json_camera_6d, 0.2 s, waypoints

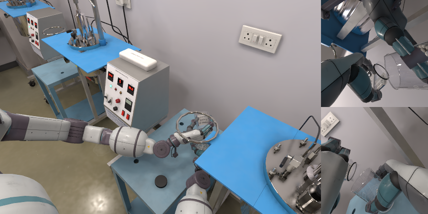R 228 194 1046, -21 -46 86, 97 -16 16, 88, tips 21 3 153, 29 112 155, 5 112 155. L 216 66 976, 52 -68 51, -70 0 72, 58, tips 21 -18 153, 30 -95 154, 6 -98 154. Camera 1579, -1 -74 -67
{"right": {"position": [0.228, 0.194, 1.046], "rotation": [-0.061, -0.877, -0.477, 0.975, -0.155, 0.160], "gripper": 0.088, "thumb": [0.021, 0.003, 0.153], "index": [0.029, 0.112, 0.155], "middle": [0.005, 0.112, 0.155]}, "left": {"position": [0.216, 0.066, 0.976], "rotation": [0.488, 0.732, 0.476, -0.698, 0.000, 0.716], "gripper": 0.058, "thumb": [0.021, -0.018, 0.153], "index": [0.030, -0.095, 0.154], "middle": [0.006, -0.098, 0.154]}}

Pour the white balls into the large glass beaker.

{"right": {"position": [0.227, 0.194, 1.046], "rotation": [-0.061, -0.876, -0.478, 0.975, -0.155, 0.160], "gripper": 0.089, "thumb": [0.022, 0.003, 0.153], "index": [0.029, 0.112, 0.155], "middle": [0.005, 0.113, 0.154]}, "left": {"position": [0.208, 0.062, 0.992], "rotation": [0.595, 0.777, 0.206, -0.614, 0.273, 0.741], "gripper": 0.044, "thumb": [0.024, -0.052, 0.146], "index": [0.030, -0.074, 0.150], "middle": [0.006, -0.086, 0.152]}}
